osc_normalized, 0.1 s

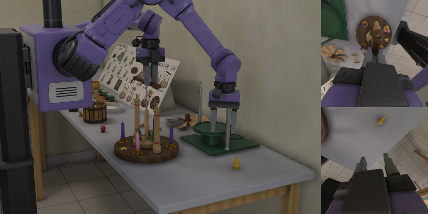R 499 -360 172, 0 0 -100, 79 -62 0, 52. L 370 -75 281, 0 0 -100, -100 -4 0, 17. Base. Camera -245 -1464 591, 41 87 -26, 90 -43 0

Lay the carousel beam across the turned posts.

[0.000, 0.000, 0.000, 0.000, 0.000, 0.000, -0.10, 0.000, 0.000, -0.037, 0.000, 0.000, 0.000, 1.00, 0.000, 0.000, 0.000]
